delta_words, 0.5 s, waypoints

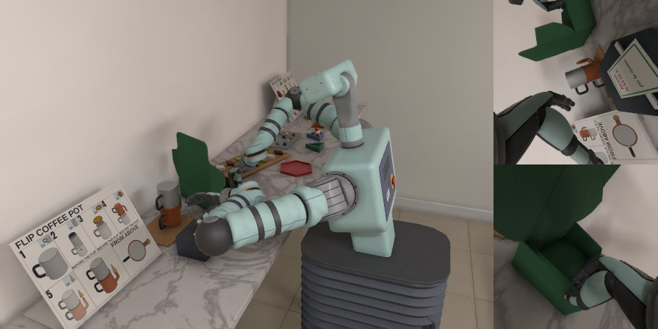R -70 758 1487, -5 100 -4, -69 -1 72, 7, tips 13 30 104, 17 48 106, 4 49 105. L -189 663 1144, -85 45 -26, 35 13 -93, 81, tips 12 13 102, 18 -92 103, 3 -93 104. Base. Camera 832, -1 40 92, 100 3 0

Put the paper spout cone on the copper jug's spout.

R right 13 away 38 ccw 11 close 7t500507498i500495498m500500499 L right 0 tipnear 1 tipleft 1t500500500i500500499m500500500 B500500500
